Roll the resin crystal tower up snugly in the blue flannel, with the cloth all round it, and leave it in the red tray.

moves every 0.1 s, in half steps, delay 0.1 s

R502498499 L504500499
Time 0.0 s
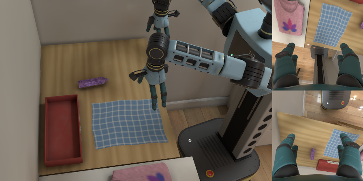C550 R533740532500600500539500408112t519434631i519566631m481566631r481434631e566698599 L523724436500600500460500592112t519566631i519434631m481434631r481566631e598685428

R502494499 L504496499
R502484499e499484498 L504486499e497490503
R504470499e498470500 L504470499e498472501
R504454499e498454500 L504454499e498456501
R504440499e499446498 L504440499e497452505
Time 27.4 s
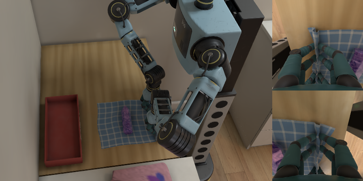C550 R530804481500600500599500515004t519490631i519511631m481510631r481489631e490708531 L534802448500600500401500485000t518506631i519491631m481494631r481508632e540712381

Rt500505500i500495500r500506500
Rt500506499i500494499m500495500r500507499
Rt500505499i500493499m500494500r500503499
Rt500502499i500497499
Rt500507497i500491496m500492496r500510496
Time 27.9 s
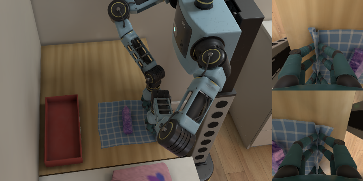C550 R530804481500600500599500515000t519493633i519510633m481507633r481491633e490708531 L534802448500600500401500485000t518506631i519491631m481494631r481508632e540712381

Rt500513494i500482491m500484491r500520491
Rt500519490i500474485m500476485r500528484
Rt500520489i500472484m500474484r500529483
hold
hold
hold
hold
R501502502
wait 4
R494486501 L498488501
R488470499 L492476500
R484460498 L488468499
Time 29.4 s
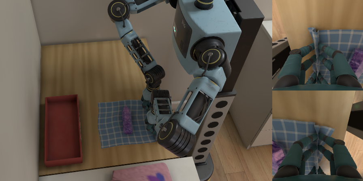C550 R529804481500600500599500515000t518493632i519509632m481507632r481491632e489708532 L534802448500600500401500485000t518506631i519491631m481494631r481508632e540712381

R484460500 L490470500
R489474502 L494480501
R496486501 L498490501
hold
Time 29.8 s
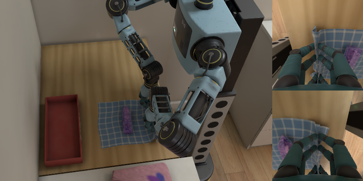C550 R526797480500600500599500515000t518493632i519509632m481507632r481491632e488703533 L532797448500600500401500485000t518506631i519491631m481494631r481508632e541709379

hold
hold
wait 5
R482488500 L480486499
R458474496 L454472495
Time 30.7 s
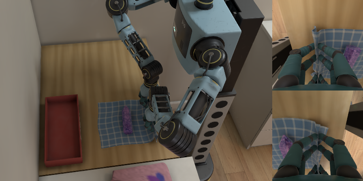C550 R526796480500600500599500515000t518493632i519509632m481507632r481491632e487702534 L531796448500600500401500485000t518506631i519491631m481494631r481508632e541709379

R426464490 L420462491e477464503
R404464487 L396464487
R390478486 L380478485
R388498485 L376496484
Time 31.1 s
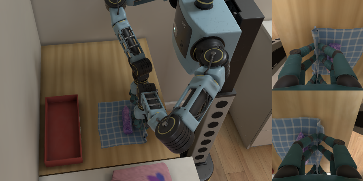C550 R513791478501600500599499515000t518493632i519509632m481507632r481491632e485698538 L517791446500600500401500485000t518506631i519491631m481494631r481508632e538704379

R404522487 L392518486500498502500
R424540492e504516493 L414536489
R448548496e507524489 L440548492
R464544497 L460548494
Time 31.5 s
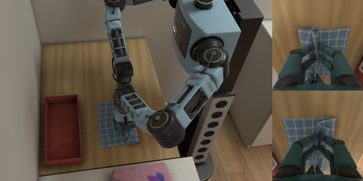C550 R496795476501600500599499515000t518493632i519509632m481507632r481491633e485698540 L498795443501600500401501485000t518506631i519491631m481494631r481508632e532704383

R482532498 L478534497
R492514500
hold
R501500502500500502500
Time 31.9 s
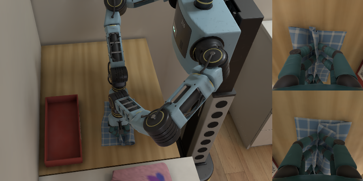C550 R492800475501600500599499515000t518493632i519509632m481506631r481491633e486702538 L494800442500600500401500485000t518506631i519491631m481494631r481508632e529706386

hold
hold
R498498501t500518490i500473485m500476486r500528484 L498498501t500483491i500524487m500524486r500474486
R494496501t500508494i500485491m500488492r500516490 L494496501t500495496i500512493m500510493r500488493
R490492500t500490499i500506498m500508499r500495498 L490492500t500517500i500488499m500486499r500512499
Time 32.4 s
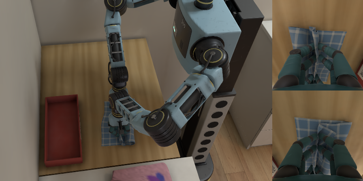C550 R492800475500600500599500515000t518494632i519509632m481506631r481491633e486702538 L494800442500600500401500485000t518506631i519491631m481494631r481508632e529706386

R490486500t500479499i500519499m500521500r500481499 L490486500t500526500i500474500m500471500r500527499
R492472500t500477500i500522500m500524500r500478499 L492474500t500528501i500469501m500468500r500531500
R495462503r500482500 L497460503t500520500i500478501m500477500r500523500
R503454515t500494500i500508500m500509500r500492500 L509450514t500509499m500489499r500510499e495474495
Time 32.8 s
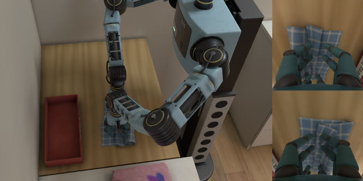C550 R490798475500600500599500515028t518477631i519521631m481521631r481479631e486701539 L492798442500600500401500485039t518528632i519473631m481473632r481527631e529705386

R505454530r500498500 L523448526499500504500i500497500m500497500r500503500
R489458553 L543460541495502519500
R464466572 L559476553493502539500
R443474581e494468575 L571488563491500555500
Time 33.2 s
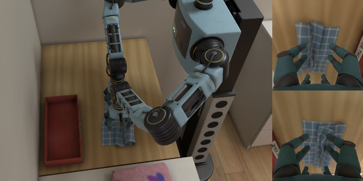C550 R489790479500600500599500515042t518471631i519529631m481530631r481471631e484695545 L495789445496600499401496485058t518537631i519463631m481462631r481537631e529702385

R436482579e499474572 L576498570492500560500
R443486566e501480554 L564510567495500556500e473560553
R455490549 L544524556497500547500e432524586
R475494529 L513538530499500531500e431498580
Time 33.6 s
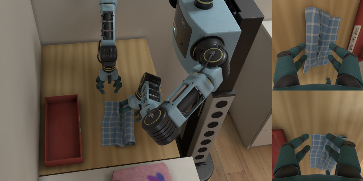C550 R479786493500600500599500515042t518471631i519529631m481530631r481471631e483690557 L506789456463593493408462487058t518537631i519463631m481463631r481537631e527709389

R488498514 L486546507498500516500e451488556
L474548496e480498530
L475544494e489502520
L484528496
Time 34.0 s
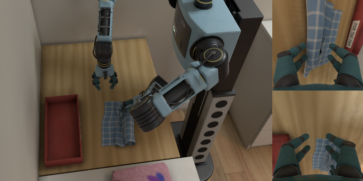C550 R475785496500600500599500515042t518471631i519529631m481530631r481471631e483689560 L505796460450586492415449487058t518537631i519463631m481463631r481537631e518709401

hold
L500502502
Lm500501500
L502500500
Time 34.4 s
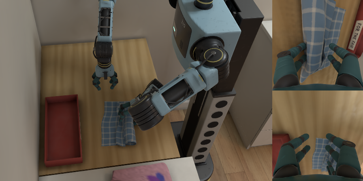C550 R475785496500600500599500515042t518471631i519529631m481530631r481471631e483689560 L503800460450586492415450487058t518537631i519463631m481462631r481537631e517710402

hold
hold
hold
R502498499 L502502499
Li500500499
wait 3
L506500499t500488500i500512500m500512500r500488500e492492508
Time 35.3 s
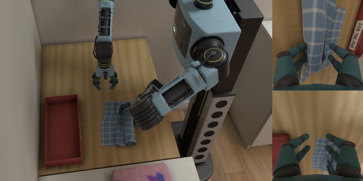C550 R475785496500600500599500515042t518471631i519529631m481530631r481471631e483689560 L503800460450587493414450487057t518537631i519463631m481464631r481537631e517710402

L512502501e488492514
L514502501t500492501i500508501m500507500r500492500e490496516
L512502503499500496500t500496499i500507499m500507498r500493498e491492510
L502498500502500476500t500491498i500514497m500515496r500486496e491468494
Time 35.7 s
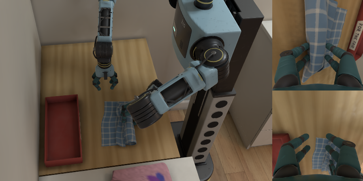C550 R475785496500600500599500515042t518471631i519529631m481530631r481471631e483689560 L505800460450586493415450487038t518527631i519473631m481472631r481528631e516709404

R502500500 L490496498506500450500t500485495i500521493m500522493r500479493
L481494495510500426500t500486496i500520494e510454459
L474494496512498408500e514478466
L470496497516498401500e506504493
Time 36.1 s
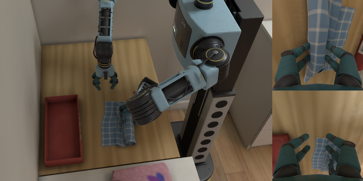C550 R475785496500600500599500515042t518471631i519529631m481530631r481471631e483689560 L504800459481598495403480486036t518527631i519475631m481473631r481526630e516701399

L469500499518498399500e491528527
L473504502518498410500
L480506505516498426500
L490506506511498453500
